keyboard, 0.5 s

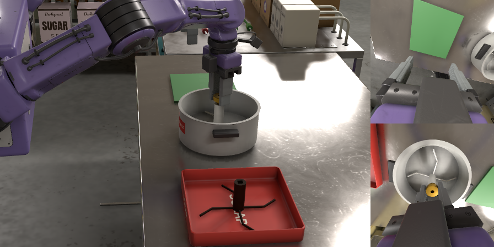R 96 610 1266, 0 100 0, -54 0 84, 30. L 21 550 1550, 0 100 0, 17 0 -98, 94. Base. Camera 1616, 1 48 88, 100 -2 0

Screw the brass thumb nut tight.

R> e60 x29
